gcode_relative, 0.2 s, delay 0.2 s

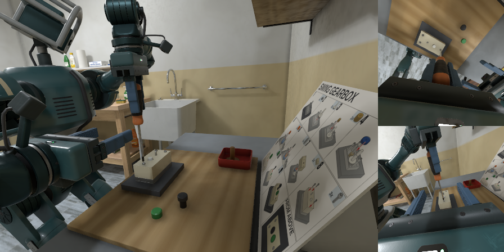R 411 -263 1052, 17 99 0, 99 -17 0, 76. L 422 -147 1087, 2 0 -100, 12 -99 0, 29. Base. Camera 641 -580 1159, -20 94 -26, 98 20 -6

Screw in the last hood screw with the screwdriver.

T2 G91 G1 X-1.5 Y1.2 Z-0.1 A-0.1 B-0.6 C24.6 S0.8
